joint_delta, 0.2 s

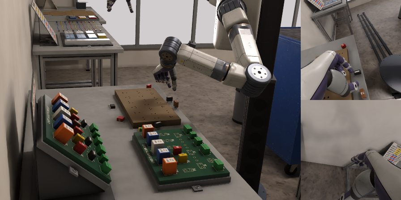R joints 114 27 -97 92 -102 78 -112, 614 -64 327, 0 0 -100, 100 0 0, 96, tips 15 -12 123, 21 106 124, 4 106 125, -13 107 122, -28 104 102. L joints -28 48 37 121 97 -95 -37, 289 366 84, -26 -18 -95, -59 80 1, 13, tips 15 -27 124, 15 -66 125, 7 -44 75, -10 -41 66, -22 -39 60. Torso joints 726. Base. Camera 149 1815 554, 14 -93 -35, -99 -17 4

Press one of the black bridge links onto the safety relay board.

R500500500500500500500500 L551529407499506516499499t500500500i500500500m500500500r500500499l500500500 B500500500
